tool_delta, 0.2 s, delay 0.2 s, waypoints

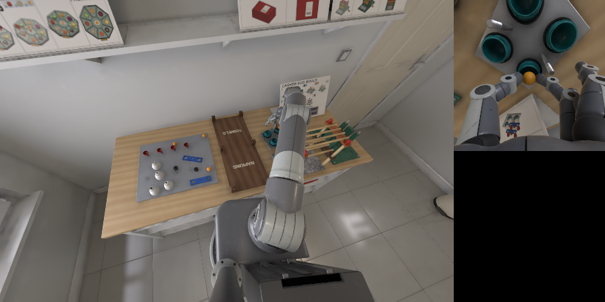R 396 853 773, 1 100 -1, -87 1 50, 23, tips 0 -25 176, 30 94 176, 0 22 178, -30 95 176. Base. Head -5 57. Camera 921, 0 84 54, 100 0 0

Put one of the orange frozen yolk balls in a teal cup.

R500500492499500501505t500497500i500500500m500503500r500500500 B500500499 E504497
